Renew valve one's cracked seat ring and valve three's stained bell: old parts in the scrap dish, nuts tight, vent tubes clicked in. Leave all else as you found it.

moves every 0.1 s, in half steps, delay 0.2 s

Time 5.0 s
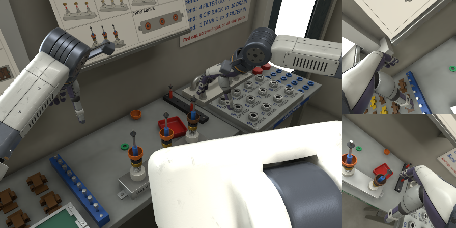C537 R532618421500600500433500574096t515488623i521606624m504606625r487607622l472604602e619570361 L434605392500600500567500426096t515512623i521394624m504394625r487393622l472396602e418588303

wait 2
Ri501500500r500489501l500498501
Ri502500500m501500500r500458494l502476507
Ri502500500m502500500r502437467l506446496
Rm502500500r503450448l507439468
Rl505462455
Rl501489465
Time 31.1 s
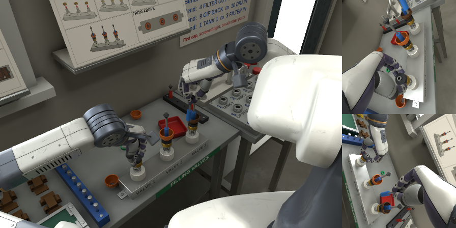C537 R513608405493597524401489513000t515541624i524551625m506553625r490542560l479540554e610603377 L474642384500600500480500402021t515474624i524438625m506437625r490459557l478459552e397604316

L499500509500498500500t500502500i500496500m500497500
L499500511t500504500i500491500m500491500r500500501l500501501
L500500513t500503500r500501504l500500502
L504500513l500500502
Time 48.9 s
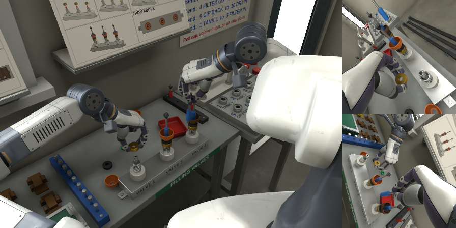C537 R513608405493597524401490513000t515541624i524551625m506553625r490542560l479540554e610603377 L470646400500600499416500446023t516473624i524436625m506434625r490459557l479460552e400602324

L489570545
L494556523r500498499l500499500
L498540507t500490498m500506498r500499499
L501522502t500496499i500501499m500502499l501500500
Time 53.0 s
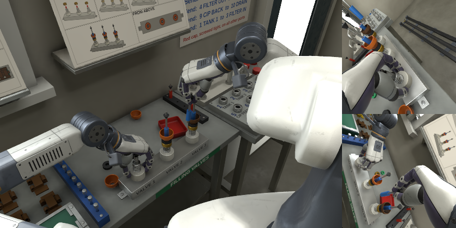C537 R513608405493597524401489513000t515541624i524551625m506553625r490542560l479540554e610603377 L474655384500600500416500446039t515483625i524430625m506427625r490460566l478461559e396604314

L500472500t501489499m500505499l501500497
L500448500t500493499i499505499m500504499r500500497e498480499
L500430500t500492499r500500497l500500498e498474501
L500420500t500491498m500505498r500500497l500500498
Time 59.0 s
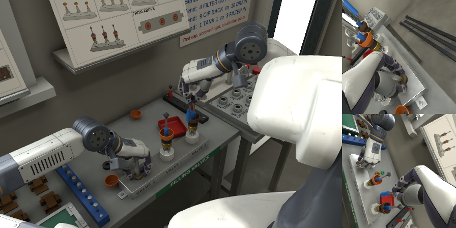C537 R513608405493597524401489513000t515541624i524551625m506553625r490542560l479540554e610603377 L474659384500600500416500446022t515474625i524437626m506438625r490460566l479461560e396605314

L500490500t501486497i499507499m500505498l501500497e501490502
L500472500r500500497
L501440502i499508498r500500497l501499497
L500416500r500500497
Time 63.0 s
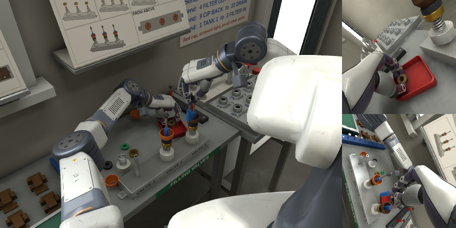C537 R513608405493597524401489513000t515541624i524551625m506553625r490542560l479540554e610603377 L499665452524597510411526463021t515473625i524436626m507437625r490457556l478458551e444619363

hold
hold
Lt501504501
Lt501505501
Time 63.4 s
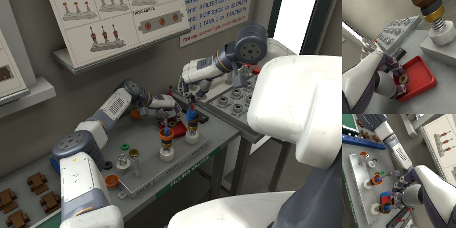C537 R513608405493597524401489513000t515541624i524551625m506553625r490542560l479540554e610603377 L499665452524597510411526463024t515474624i524434626m507434625r490457556l478458551e444619363

hold
Lt501505500
Lt501505500
Lt501505500
Lt500505501
L499496498
L500480500
L493464496501498502500t500509500i500493500m500493500r500501502l500501501
L481454487499496502500t499502500r500502506l501502505
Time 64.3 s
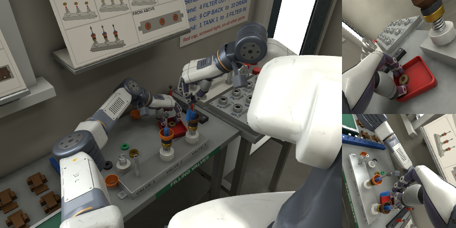C537 R513608405493597524401489513000t515541624i524551625m506553625r490542560l479540554e610603377 L499664451524597510411526463028t516478624i524434626m507434625r490457556l478458551e444619363

L460464471495490506500t499499500r500501505l501501504
L438484456492484509500r500501503l501501506e420478458
L420498445491480513500r500502504e408474445
L417502440491480513500l500501504
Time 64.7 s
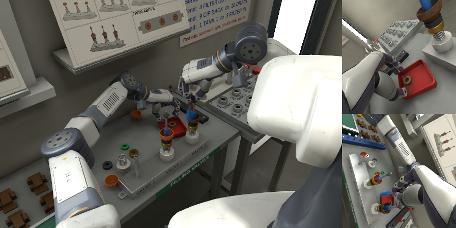C537 R513608405493597524401489513000t515541624i524551625m506553625r490542560l479540554e610603377 L495657449522597509411524460039t515482625i524427626m507427625r490459561l478460554e437615360

L415502436491480513500l500500502
L416500438491478513500r500500502
L417502440490480514500r500499501
L423504446491482513500r500499501
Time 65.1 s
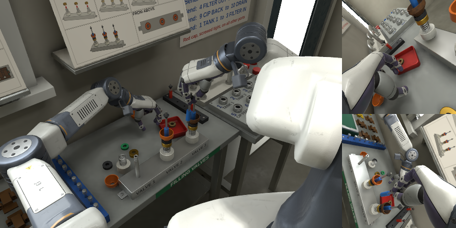C537 R513608405493597524401489513000t515541624i524551625m506553625r490542560l479540554e610603377 L478657437511599506417513446038t515480625i524427626m507427625r490461564l478461559e419610348

L438502456493484511500e464480457
L457500469494488508500e476484470
L476500482e486486481
Le496498495
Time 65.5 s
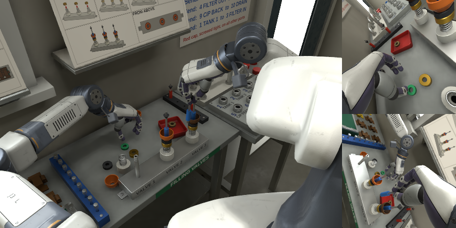C537 R513608405493597524401489513000t515541624i524551625m506553625r490542560l479540554e610603377 L461658425502600502424503435038t515480625i524427626m507427625r490460566l478461559e408606336

hold
L500500500
hold
L500502500
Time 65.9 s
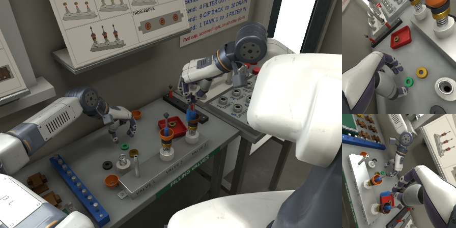C537 R513607405493597524401489513000t515541624i524551625m506553625r490542560l479540554e610603377 L458657423500600500426500433038t515480625i524427626m507427625r490460566l478461559e406605334

L500510500
L500522500
L500536500
L501542502t500493499i500506499m500505500
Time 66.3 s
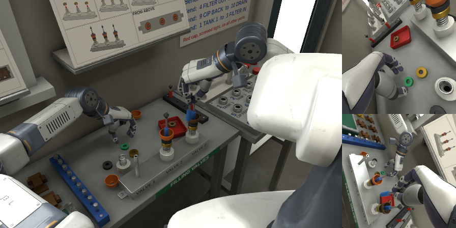C537 R513608405493597524401489513000t515541624i524551625m506553625r490542560l479540554e610603377 L458658423500600500426500433038t515480625i524427626m507427625r490460566l478461559e406606334

L501538502
L500526500500498500500t500494500i500505500m500505500
L500512500t500497500i500504500m500505500
L500504500t500497500i500504500m500505500
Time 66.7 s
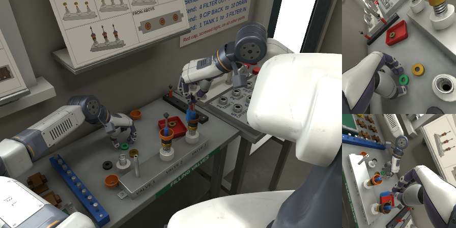C537 R513608405493597524401489513000t515541624i524551625m506553625r490542560l479540554e610603377 L458666423500600500426500433029t515475624i524431625m507431625r490460566l478461559e407609334

Lt500496500i500505500m500505500
Lt500501500m500502500
Lt500498500i499500500
Lt500494499i499501500m500502499r500500499l501500499
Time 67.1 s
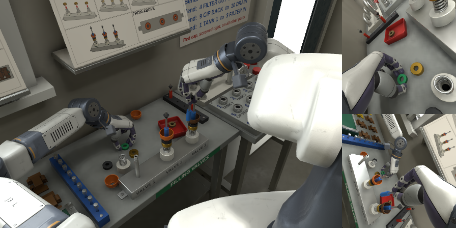C537 R513608405493597524401489513000t515541624i524551625m506553625r490542560l479540554e610603377 L458667423500600500426500432022t515473625i524436625m507436625r490460566l478461559e407609334

Lt501489497i499503499m499504498r500500497l501500497
Lt501487497i499505499m499505498
Li499505498r500500497l501500497
L500494500i499506498m500507498r500500497l501500498
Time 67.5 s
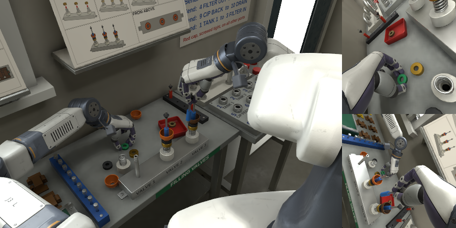C537 R513608405493597524401489513000t515541624i524551625m506553625r490542560l479540554e610603377 L458667423500600500426500432021t515473624i524436626m506436625r490460564l479461558e407609334

L499480498t500489497l500500498
L505458488500502500500r500500497l500500498
L512442471500504500500e484470482
L520436450500508500500m500506498r500499497l500499498
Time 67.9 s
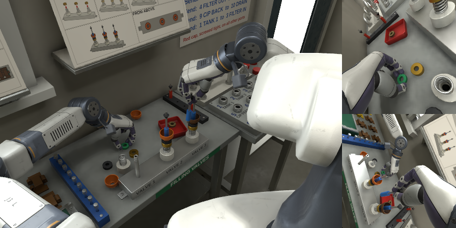C537 R513608405493597524401489513000t515541624i524551625m506553625r490542560l479540554e610603377 L458666423500600500426500432020t515472624i523436625m506437625r490460561l479461555e407609334

L527438431500510500500
L531440424500510500500
L530440422500510500500r500499499l500499498
L531438424498510499500
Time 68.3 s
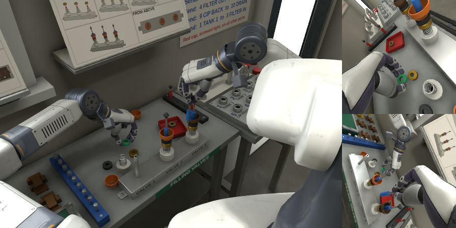C537 R513608405493597524401489513000t515541624i524551625m506553625r490542560l479540554e610603377 L463652412500600501423500437020t515472624i523437625m506437626r490459558l478460553e401602326

L530434426498510499500
L529436430498510501500r499499499
L528440433500508500500e489478472
L524456442499506498500e494480479
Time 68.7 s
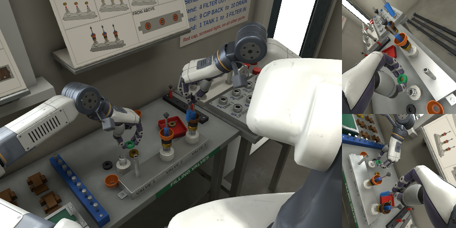C537 R513608405493597524401489513000t515541624i524551625m506553625r490542560l479540554e610603377 L469639396500600500418500442020t515472624i523437625m506437626r490459557l478459551e398599319

L518482455498506499500
L512506471
L504524486
L501524496
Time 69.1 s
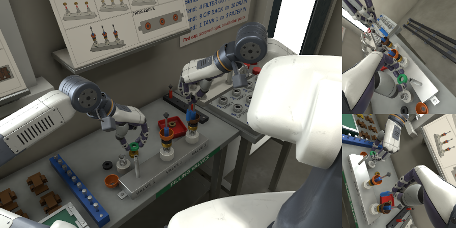C537 R513608405493597524401489513000t515541624i524551625m506553625r490542560l479540554e610603377 L474632384500600500416500446020t515472624i523437625m506437626r490458556l478459551e396596315

L500514500
hold
hold
hold
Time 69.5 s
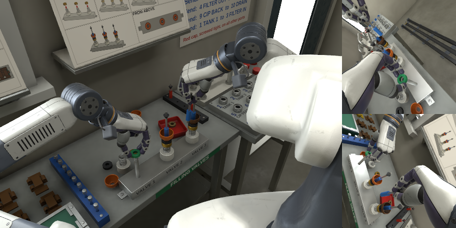C537 R513608405493597524401490513000t515541624i524551625m506553625r490542560l479540554e610603377 L474635383500600500416500446020t515472624i523437625m506437626r490458556l478459551e396597314

L500508500
L500516500
L500526500
L500534500
L500550500
